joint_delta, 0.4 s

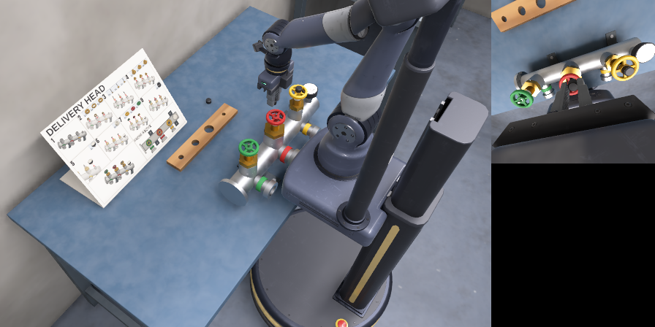R joints -2 2 122 0 56 3, 303 10 1062, 0 0 -100, -1 -100 0, 18. Torso joints 578. Base. Camera -166 812 2026, 33 -48 -81, -81 -59 2

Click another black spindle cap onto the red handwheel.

R462483541499476533482 B500500500
